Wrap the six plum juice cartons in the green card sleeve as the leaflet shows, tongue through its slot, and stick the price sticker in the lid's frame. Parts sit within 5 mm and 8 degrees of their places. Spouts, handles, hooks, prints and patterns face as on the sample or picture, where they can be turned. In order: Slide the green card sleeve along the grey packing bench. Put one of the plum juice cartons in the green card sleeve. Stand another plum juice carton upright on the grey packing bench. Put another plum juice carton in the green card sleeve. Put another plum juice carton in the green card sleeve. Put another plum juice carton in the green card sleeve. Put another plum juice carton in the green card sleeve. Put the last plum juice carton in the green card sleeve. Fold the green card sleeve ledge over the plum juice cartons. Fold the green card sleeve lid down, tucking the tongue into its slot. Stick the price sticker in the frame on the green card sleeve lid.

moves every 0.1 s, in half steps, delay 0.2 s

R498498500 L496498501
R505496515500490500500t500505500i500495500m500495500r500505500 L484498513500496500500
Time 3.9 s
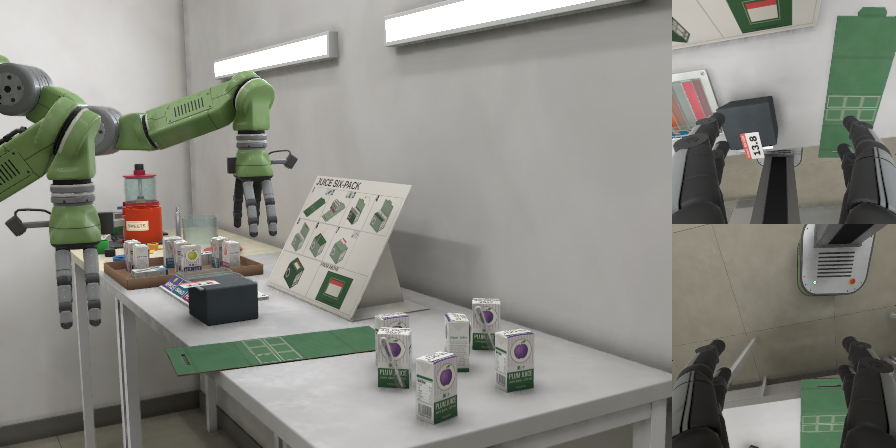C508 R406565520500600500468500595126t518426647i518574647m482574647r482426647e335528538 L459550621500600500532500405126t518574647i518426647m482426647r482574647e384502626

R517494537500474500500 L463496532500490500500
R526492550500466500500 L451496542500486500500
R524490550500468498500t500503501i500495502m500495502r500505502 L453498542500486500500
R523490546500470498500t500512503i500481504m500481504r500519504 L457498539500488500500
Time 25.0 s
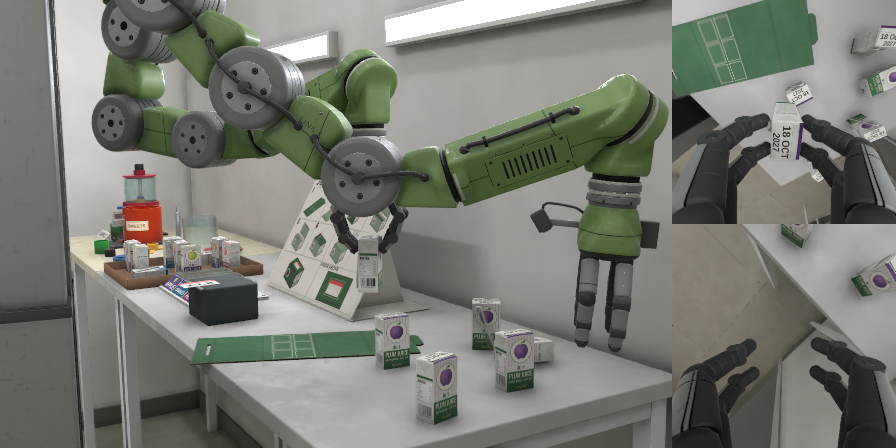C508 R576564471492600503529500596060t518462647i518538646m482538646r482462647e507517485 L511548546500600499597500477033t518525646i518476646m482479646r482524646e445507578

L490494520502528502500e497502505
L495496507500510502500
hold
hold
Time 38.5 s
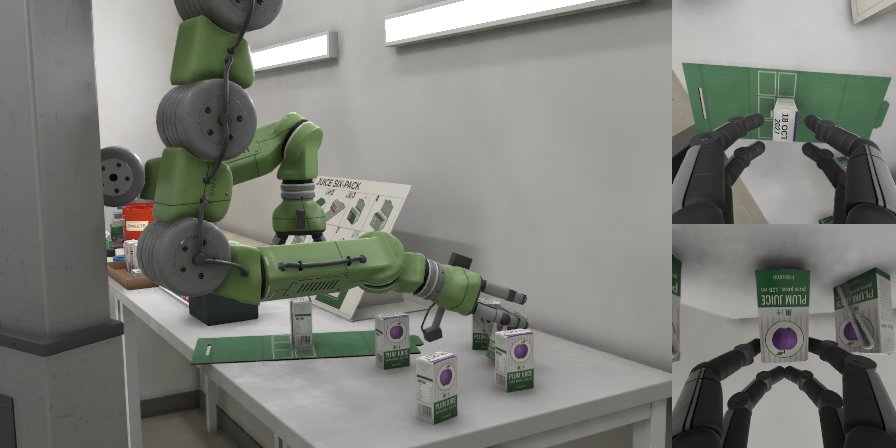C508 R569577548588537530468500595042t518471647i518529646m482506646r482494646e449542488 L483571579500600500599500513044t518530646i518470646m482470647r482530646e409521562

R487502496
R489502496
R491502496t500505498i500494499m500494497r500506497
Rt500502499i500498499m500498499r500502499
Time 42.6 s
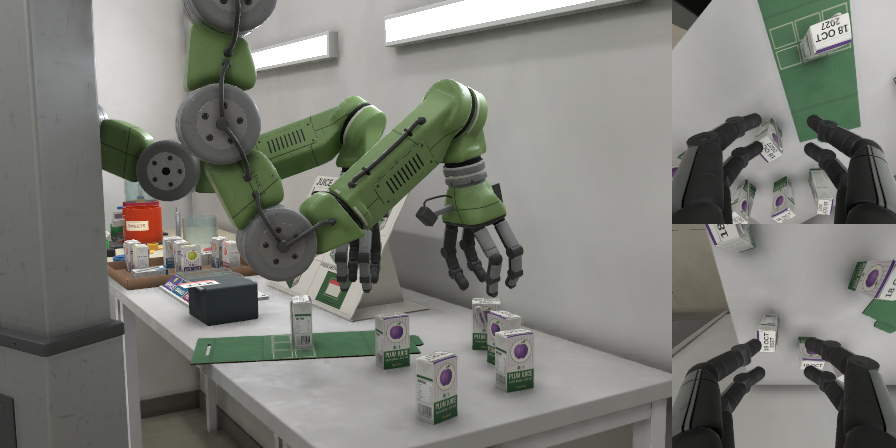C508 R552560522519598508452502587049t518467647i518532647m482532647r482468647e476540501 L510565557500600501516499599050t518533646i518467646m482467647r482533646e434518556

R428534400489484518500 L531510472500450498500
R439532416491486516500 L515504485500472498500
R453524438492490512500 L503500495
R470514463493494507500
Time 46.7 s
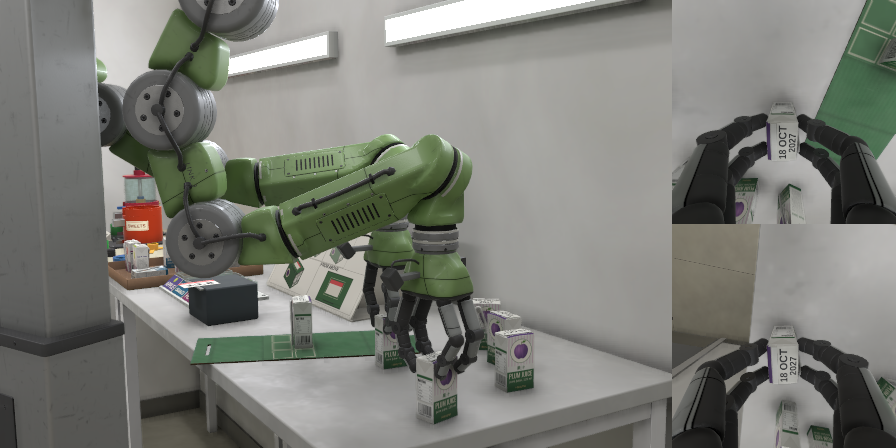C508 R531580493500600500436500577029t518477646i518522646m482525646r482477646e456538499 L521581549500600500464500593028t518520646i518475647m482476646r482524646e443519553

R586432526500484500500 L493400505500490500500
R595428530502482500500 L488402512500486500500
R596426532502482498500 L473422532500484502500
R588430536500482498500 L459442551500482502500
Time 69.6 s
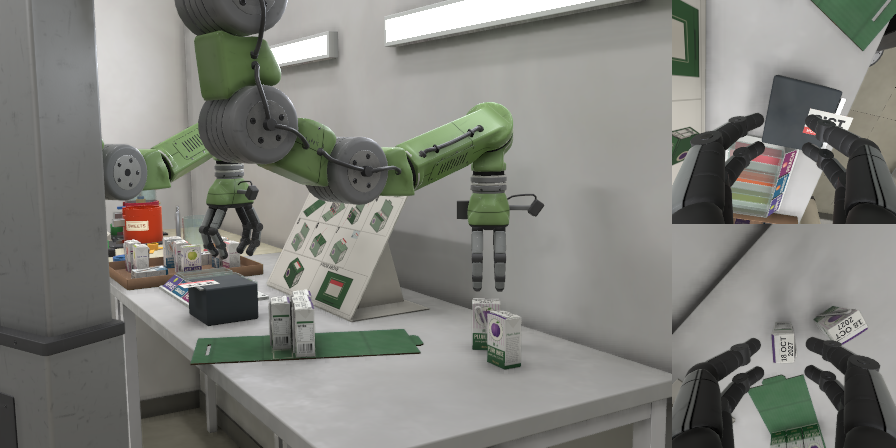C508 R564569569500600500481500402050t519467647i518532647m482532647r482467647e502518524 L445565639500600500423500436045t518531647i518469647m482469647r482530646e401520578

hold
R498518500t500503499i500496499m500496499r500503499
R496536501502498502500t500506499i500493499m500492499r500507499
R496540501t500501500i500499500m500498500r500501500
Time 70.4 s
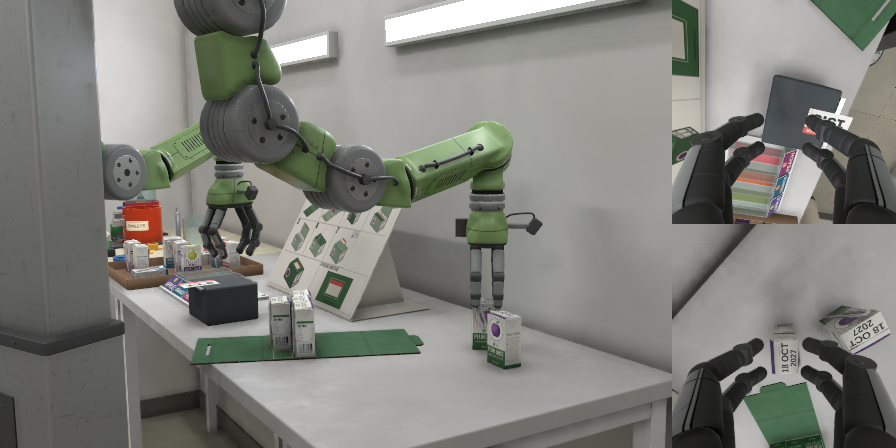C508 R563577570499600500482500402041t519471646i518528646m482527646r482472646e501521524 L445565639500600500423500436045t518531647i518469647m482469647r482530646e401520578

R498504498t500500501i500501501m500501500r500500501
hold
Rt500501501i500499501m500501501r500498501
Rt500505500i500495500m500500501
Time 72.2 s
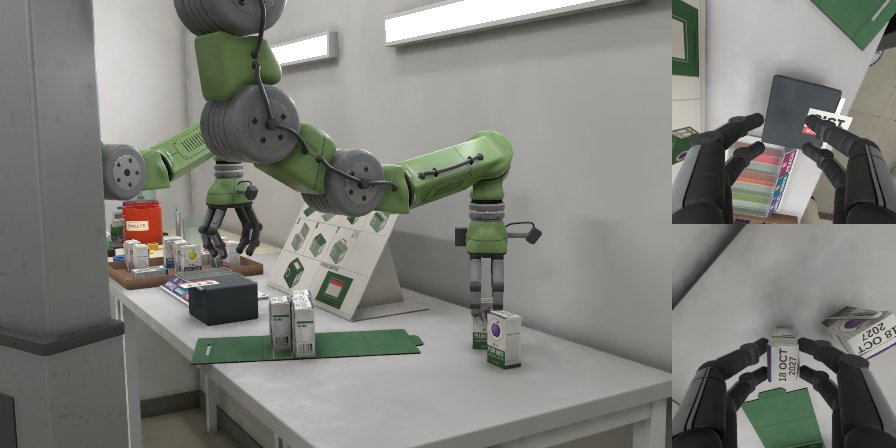C508 R563580570500600500482500402028t519477647i518522646m482524646r482475646e501522524 L445565639500600500423500436045t518531647i518469647m482469647r482530646e401520578

R490392500501520496500
R476396503501524496500
R447424510503528495500
R416456516503532495500
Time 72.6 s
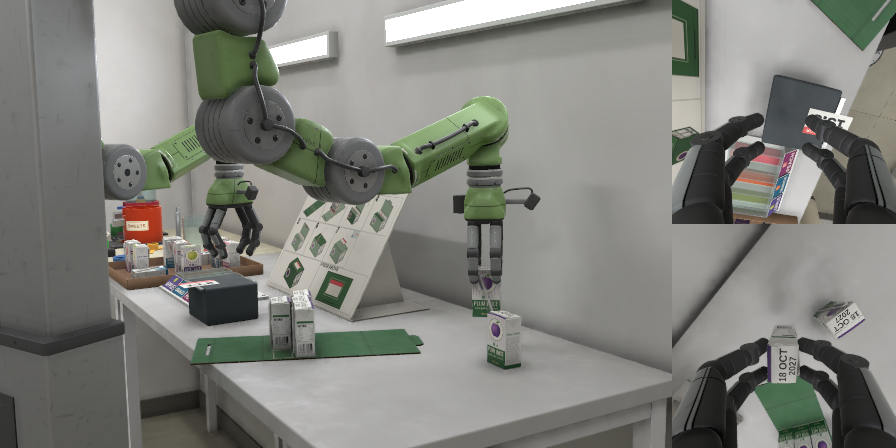C508 R562563570502600501473501404028t519477647i518522646m482524646r482475646e500517524 L445565639500600500423500436045t518531647i518469647m482469647r482530646e401520578

R390482521503534495500
R379494525503536495500e429514479
R375498526506536497500e430510477
R373498527506538497500e435504472 Le500500502
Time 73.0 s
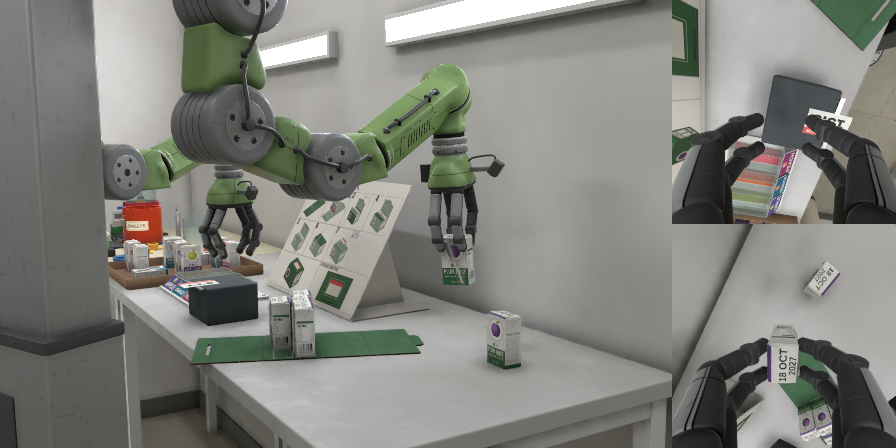C508 R550552573507600502455505411028t519477647i518522646m482524646r482475646e490517522 L445565639500600500423500436045t518531647i518469647m482469647r482530646e401520578

R374502524505538495500e444508476
R374502524505536495500e453506478
R374502524506536497500e461500479 Le500502502
R376500524507536497500e466496482 Le500504502
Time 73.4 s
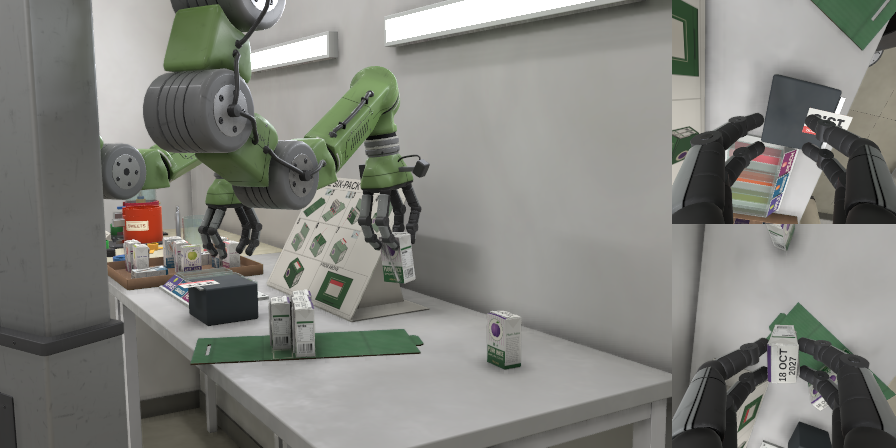C508 R521552579513599504431511428028t519477647i518522646m482524646r482475646e476519516 L445565640500600500423500436045t518531647i518469647m482469647r482530646e402520578

R379500517507536497500e472498481 Le500506502
R383500504509536496500e476498480
R390500480509538496500
R402502456510536498500
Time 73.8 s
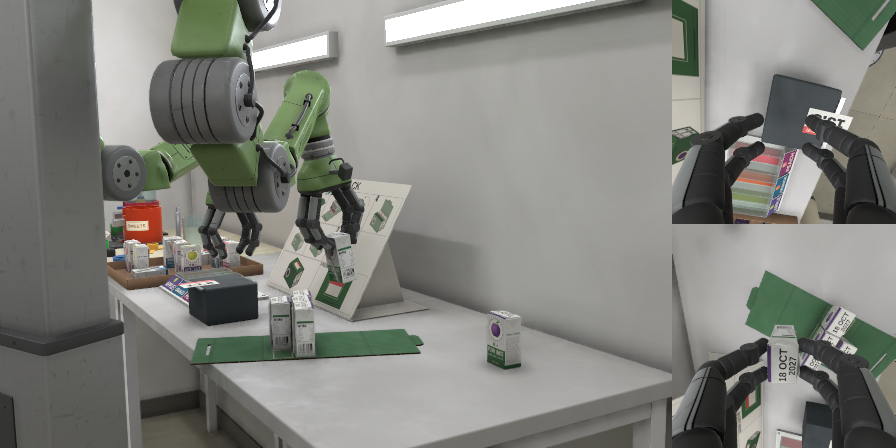C508 R496552584518598505416518449028t519477647i518522646m482524646r482475646e469519511 L445565640500600500423500436045t518531647i518469647m482469647r482530646e402521579

R417504426510536498500e494510469 Le500492498
R429504408509536496500
R445504413509530496500
R460504432506522499500
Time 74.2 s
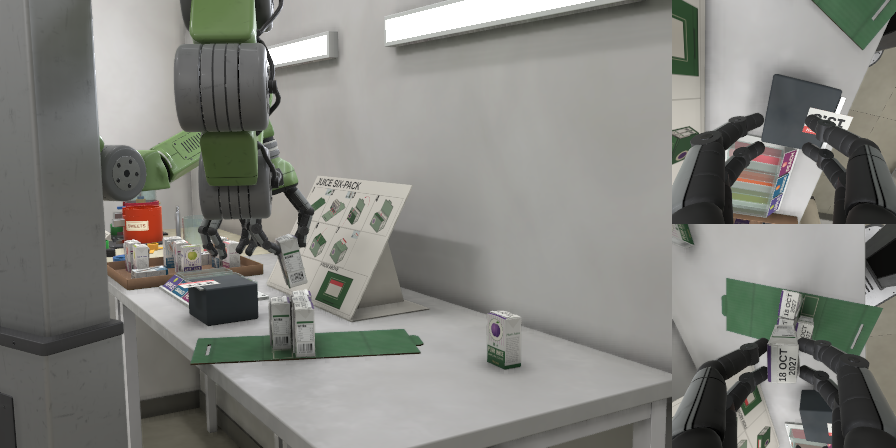C508 R475553576523597506406523475028t519477647i518522646m482524646r482475646e466522501 L445565640500600500423500436045t518531647i518469647m482469647r482530646e402520579

R478504461
hold
R498500498498502500500
hold
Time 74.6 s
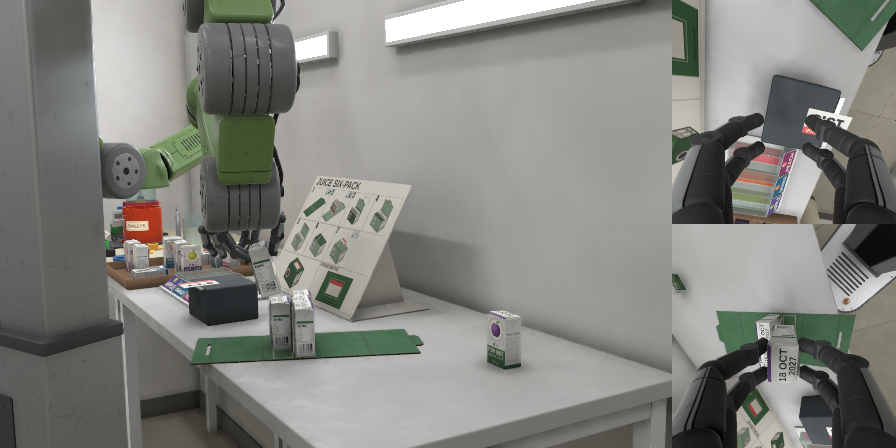C508 R466553562526596508404526492028t519477647i518522646m482524646r482475646e468523489 L445565639500600500423500436045t518531647i518469647m482469647r482530646e402519579

hold
hold
hold
R499500496
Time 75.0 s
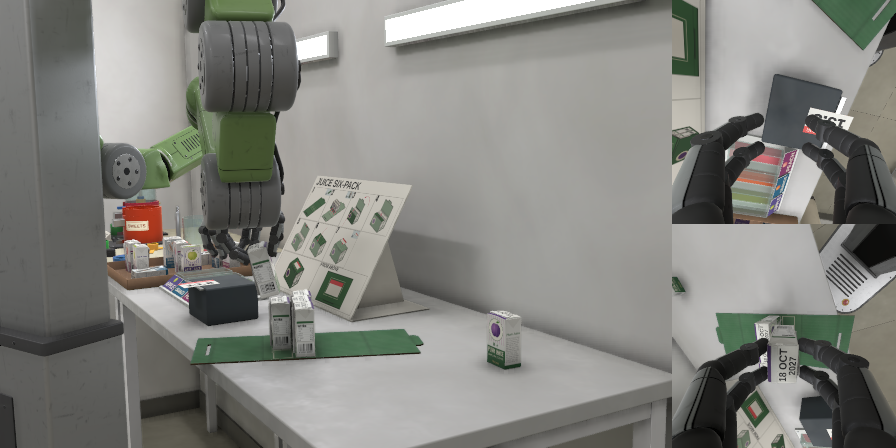C508 R466553562526596506404526492028t519477647i518522646m482524646r482475646e468522489 L445565640500600500423500436045t518531647i518469647m482469647r482530646e402519578

R499500496
hold
hold
R500516498500494500500m500494499r500507498
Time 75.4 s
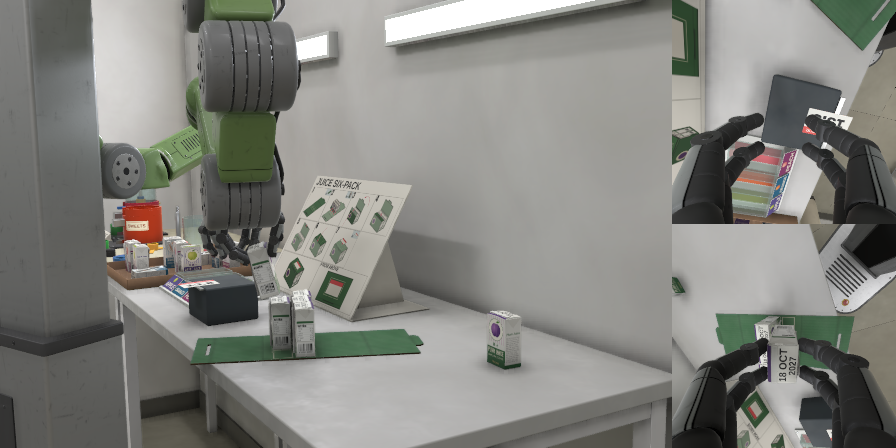C508 R466553562525596506404526492028t519477647i518522646m482524646r482475646e468522489 L445565640500600500423500436045t518531647i518469647m482469647r482530646e402519578

R500536500498490498500e501518494
R502556502498492498500e502520489
R503568504500494500500
R505572503
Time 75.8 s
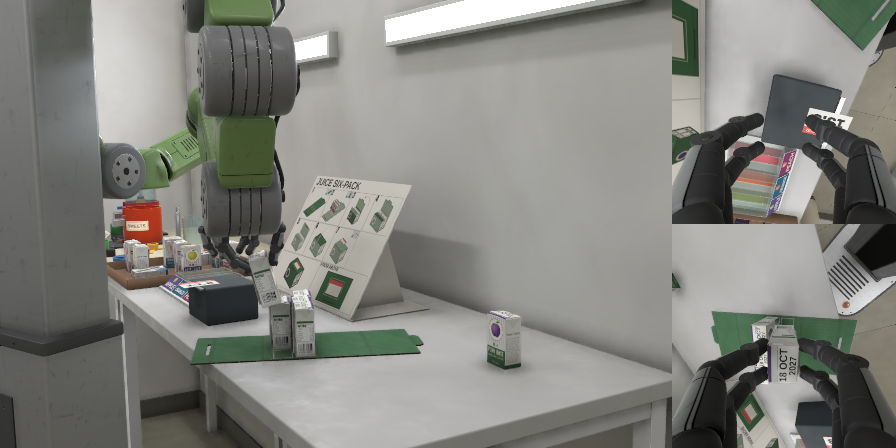C508 R466559562526596506404526488028t519478647i518522646m482524647r482476646e468524488 L445565640500600500423500436045t518531647i518469647m482469647r482530646e402519578

R505566503
R507552503500500500500
R509534504
R511522502
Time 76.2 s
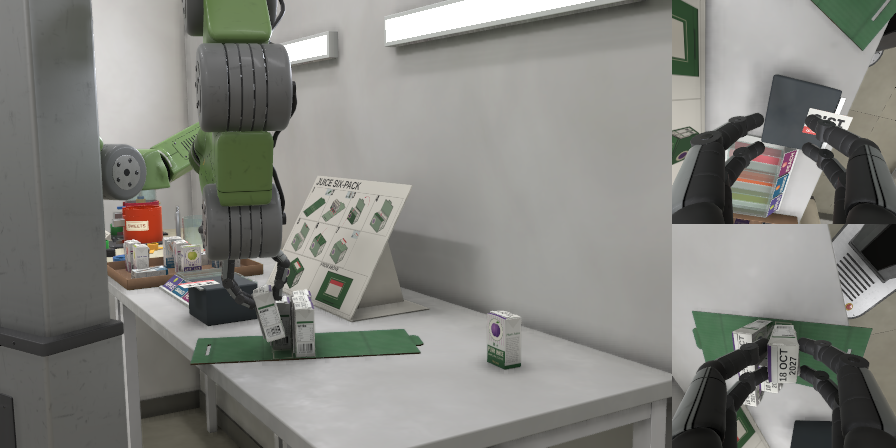C508 R468574563525596507405526486028t519478647i518522646m482524647r482476646e469531486 L445565640500600500423500436045t518531647i518469647m482469647r482530646e402520579

R508516500
R504512499
R502508500t500504499i500495499m500495499r500505499
Rt500501500i500498500m500498500r500502500
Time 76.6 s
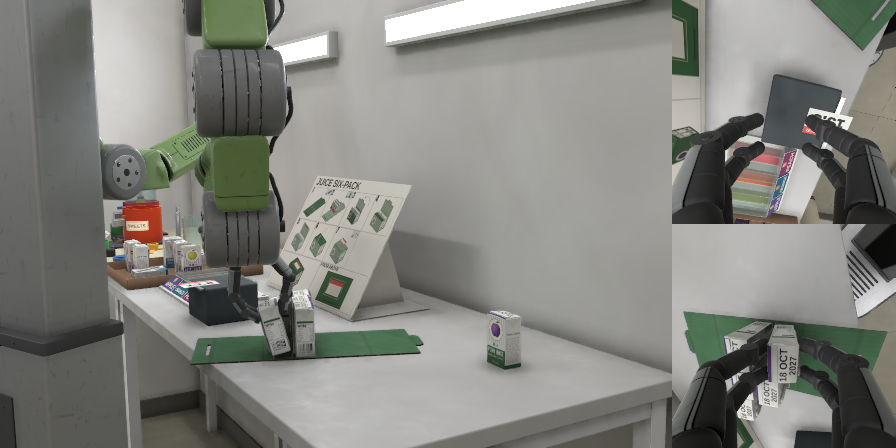C508 R470578564525597507404526486028t519478647i518522646m482524647r482476646e468534486 L445565640500600500423500436045t518531647i518469647m482469647r482530646e402520579

Rt500499500i500501500m500501500r500499500
Rt500499500i500501500m500501500r500499500
Rt500498500i500502500m500502500r500498500
Rt500498500i500502500m500503500r500498500
Rt500496500i500504500m500504500r500496500
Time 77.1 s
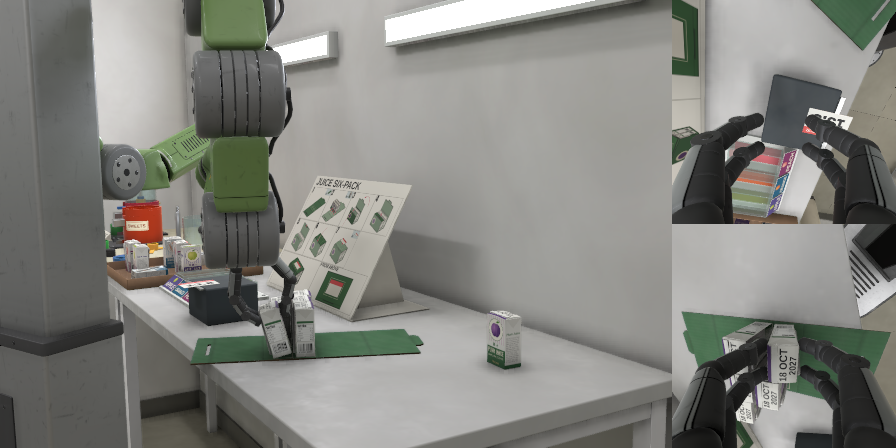C508 R470579564525596507405526486032t519476647i518523647m482526647r482474646e468534486 L445565640500600500423500436045t518531647i518469647m482469647r482530646e402520579

Rt500496500i500504500m500503500r500497500
Rr500499500
Ri500502500
hold
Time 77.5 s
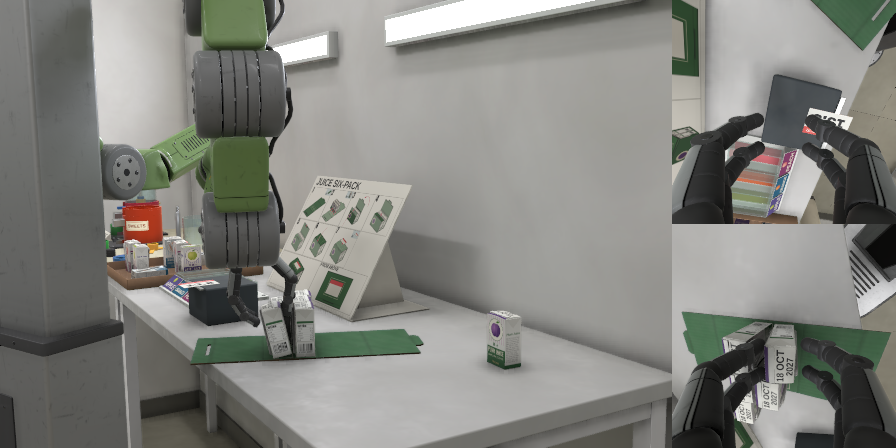C508 R470579564525596507405526486038t519472647i518527647m482529647r482471647e468534486 L445565640500600500423500436045t518531647i518469647m482469647r482530646e402520579

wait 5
R500494500
R500490500
R502486500
R508486498
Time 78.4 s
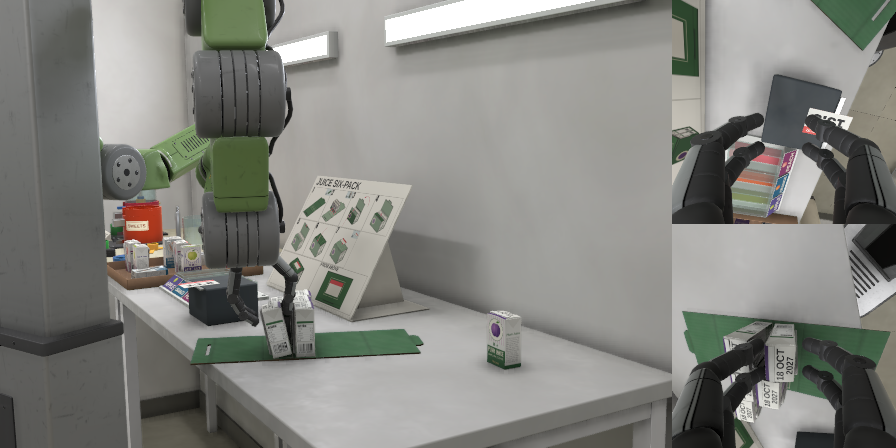C508 R470579565525596507404526486042t519471647i518528647m482530647r482471647e468534486 L445565640500600500423500436045t518531647i518469647m482469647r482530646e402520579

R514486497
R516488499
R518494501
R516496501
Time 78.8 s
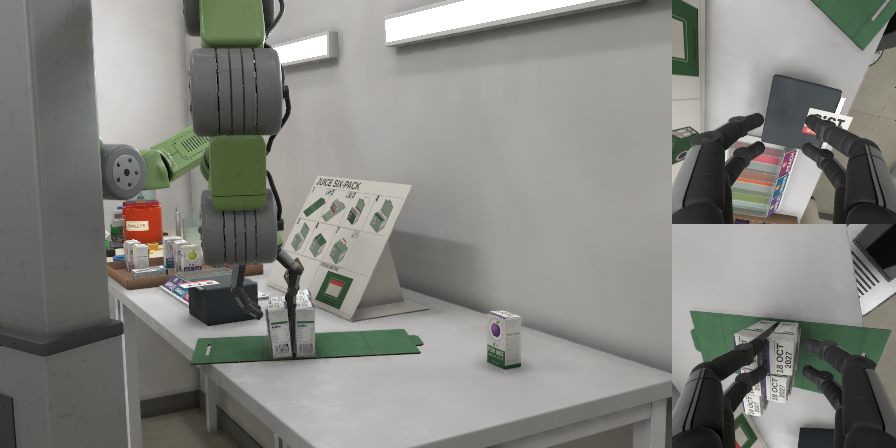C508 R472576565525597507404526486042t519471647i518528647m482530647r482471647e468533486 L445565640500600500423500436045t518531647i518469647m482469647r482530646e402520579

R510490500
R504478499t500498500i500502500m500502500r500498500
R503462504502504500500t500496500i500504500m500503500r500496500
R507454513502514502500i500504500
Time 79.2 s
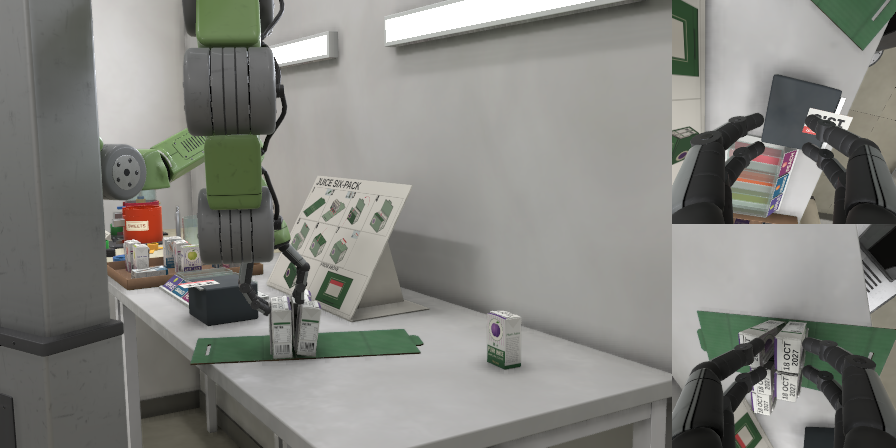C508 R475574565525597507405526486042t519471647i518529647m482530647r482471647e467533486 L445565640500600500423500436045t518531647i518469647m482469647r482530646e402520579

R526468548507542507500
R548486580514570510500
R565496583516584511500
R575500561518588511500e512502571
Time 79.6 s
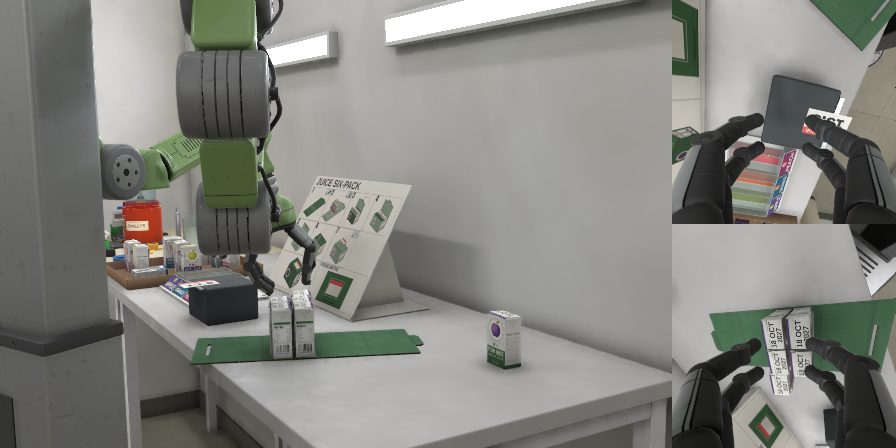C508 R479567572523597506403523508049t519467647i518532647m482532647r482467647e466531493 L445565639500600500423500436045t518531647i518469647m482469647r482530646e402520579

R589500519516588511500
R602500478516588511500
R609500454514590510500
R612500446512590508500
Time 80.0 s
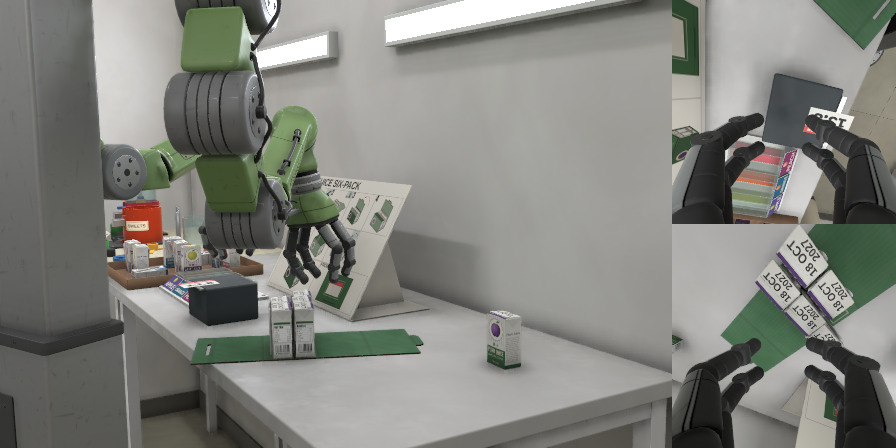C508 R496567582518598503426511566049t519467647i518532647m482532647r482467647e468532509 L445565640500600500423500436045t518531647i518469647m482469647r482530646e402520579

R612502446510590508500
R612502446507592507500
R609502444505592507500
R609502442505590505500
